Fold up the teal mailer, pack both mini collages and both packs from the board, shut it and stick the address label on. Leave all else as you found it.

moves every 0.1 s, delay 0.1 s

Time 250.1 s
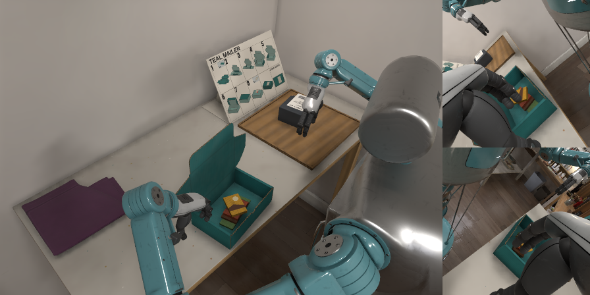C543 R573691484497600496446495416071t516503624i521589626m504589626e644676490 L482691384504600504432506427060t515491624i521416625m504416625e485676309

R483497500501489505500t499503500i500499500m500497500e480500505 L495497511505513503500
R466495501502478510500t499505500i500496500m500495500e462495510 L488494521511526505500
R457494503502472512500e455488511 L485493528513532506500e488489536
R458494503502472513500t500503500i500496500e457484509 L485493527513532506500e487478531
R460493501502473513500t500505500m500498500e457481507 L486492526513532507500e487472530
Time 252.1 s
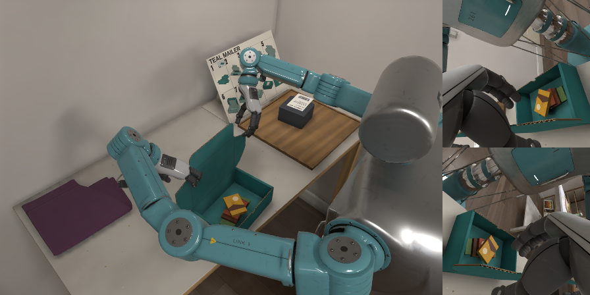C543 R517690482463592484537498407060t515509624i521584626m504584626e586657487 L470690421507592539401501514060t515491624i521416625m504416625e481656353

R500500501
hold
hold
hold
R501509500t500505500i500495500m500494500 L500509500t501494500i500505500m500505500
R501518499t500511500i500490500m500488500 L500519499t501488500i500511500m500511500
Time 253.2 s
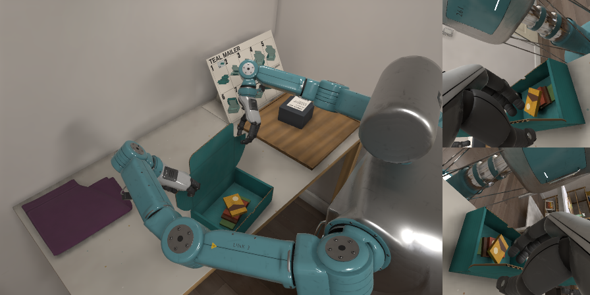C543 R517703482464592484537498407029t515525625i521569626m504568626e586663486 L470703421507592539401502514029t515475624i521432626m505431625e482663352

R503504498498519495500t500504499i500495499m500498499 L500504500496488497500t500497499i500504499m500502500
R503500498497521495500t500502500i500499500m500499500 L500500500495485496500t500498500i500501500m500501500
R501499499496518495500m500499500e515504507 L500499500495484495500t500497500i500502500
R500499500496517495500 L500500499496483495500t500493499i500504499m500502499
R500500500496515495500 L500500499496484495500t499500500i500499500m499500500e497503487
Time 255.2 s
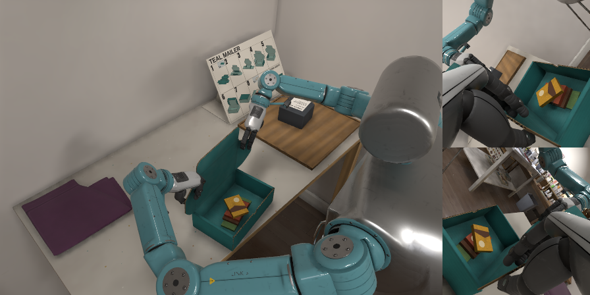C543 R522704474479597487459479411016t513526625i521550625m504565625e607672492 L479704419509597523421521442023t513478625i521447626m504434625e481671332

R498500489494512497500t506538484i498483489m500488495 L511500504499486494500t504476494i499512494m500507498e501503487
R497500490494512497500t506529487i499487492m500489495 L511501506499486493500t506464488i498517490m500511496e501503489
R496500489494512498500t506526489i498485492m500491496 L509501507499487493500t506467487i498515491m500510496
R495500490494511498500i498483491 L509500508499487494500i498513493m500510497
R494501490494511498500t506526488i498480489m500495499 L508500509500487494500t506474489m500510497
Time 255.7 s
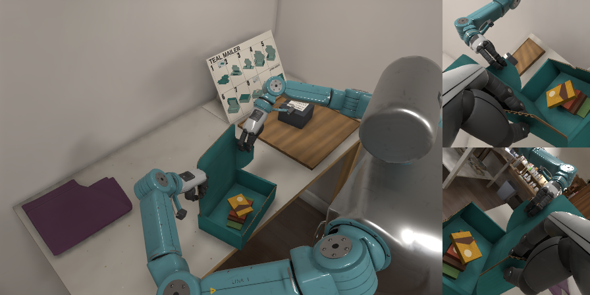C543 R521704469480596481440473424000t514538622i520548623m504554621e612674492 L484704421514596523440527425002t512465622i521456621m505440623e481673327

R494502491494511499500t505527488i498478488m500497500 L508500510501487494500t506474489i498515493
R495502492495509499500i498477487m500499501e505501500 L506500508501490495500t506472488i497517491m500509496
R497501496 Li497519490m500507497
Rt503526489m501498499 L501501503
Lt507470487m500504499
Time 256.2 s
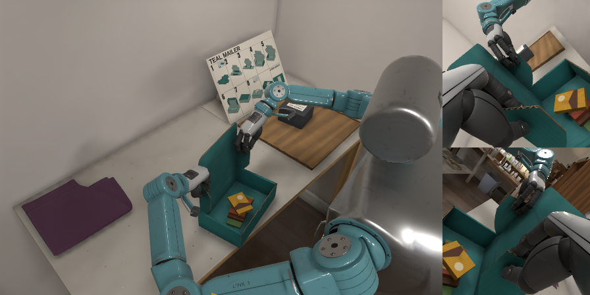C543 R519704466480595477431470435000t515537623i521549624m504552622e613674492 L486704424517595525453530417000t512465623i521456623m504446622e482674325

L501501502500500500500
hold
Li497520488
hold
L500501501501500500500t504480493i498514493m500502499
L499501500502497502500t501495499i500503499m500501500
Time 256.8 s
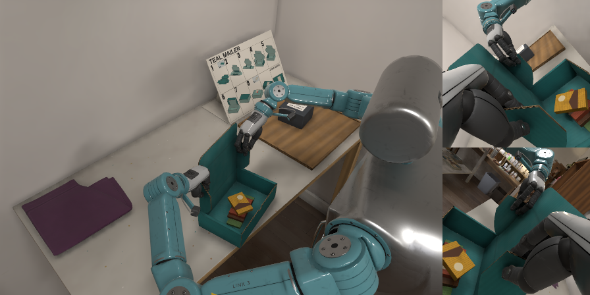C543 R519704466479595477431470435000t515537623i521549624m505551622e613674492 L486704424517595526453531417000t512465623i521456623m504446623e482674325

L500500499502495503500t500501500i500499500m500499500
Ri498475485 L502500498501496502500i500498500m500498500
L504500498t501500499i500495501
L507500497t502500499i501495500m500497500
L510500497t503501500i501488501m500494501
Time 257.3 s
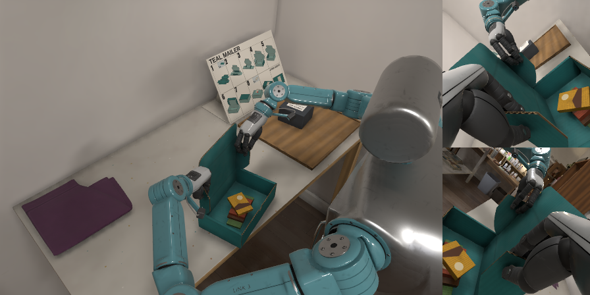C543 R519704466479595477431469435000t515537623i521549624m505552622e613674492 L487703423512595528457531415006t511470623i521456623m504444623e482674321

L511500498t504500501i501485501m500492502
L510500499t505499501i500487502
L509501502t505496500i500492501
L509501504t505495500
L507501506t503495499i500499500
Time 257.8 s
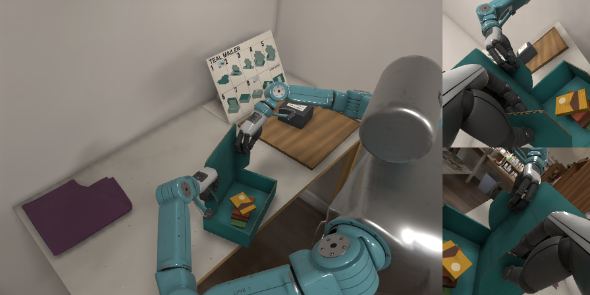C543 R519704466479595477431470435000t514537623i521549624m505552622e613674492 L492703422513595528457531415023t515475625i521439625m504436625e482674320

L505501506t501491499i499503500m500501500
L503501505t501487497i499506498m500502499
Rt502526488 Lt502483496i499509498m500504499
Li500506498m500503499
Lt501489497i500502499
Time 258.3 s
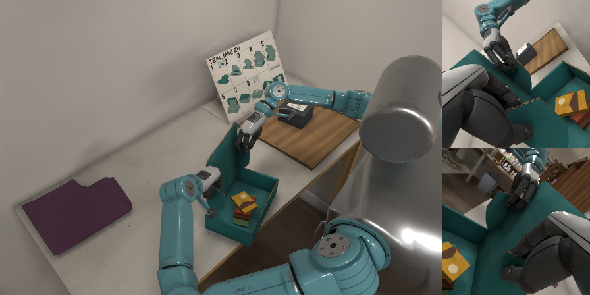C543 R519704466479595478431470435000t515537623i520549624m505551621e613674492 L493703424513595528457531415009t515467624i520447623m504439624e482674321

Lt500502501i501491502m500499501
Lt499504501
hold
hold
Lt500498500
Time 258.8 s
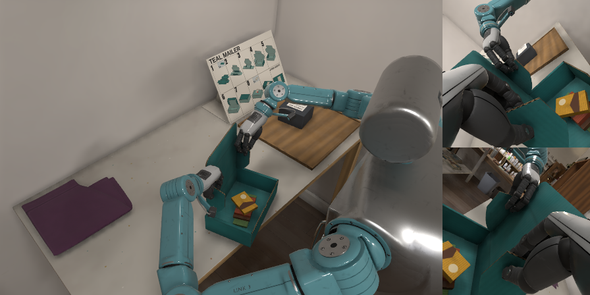C543 R519704466479595477431470435000t514537623i520549624m505551621e613674492 L494703424513595528457531415019t515472625i521438625m504438625e482674321

Rt502525489i498474484 Lt500497500
Lt501496500
Lt501497499i500504500m500504500
hold
L499501500i500505500m500505500
Lt500498500i500505500m500505500
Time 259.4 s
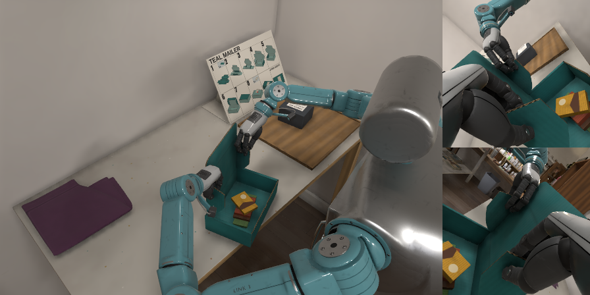C543 R519704466479595477431470435000t514537623i520549624m505551621e613674492 L493703424513595528457531415015t515472625i521442625m504442625e482674321

Li500505500m500505500
Li500505500m500505500
Lt501496499i500503500m500499500
Lt501488497i499504498m500501499
Lt502477493i499510495m500504497
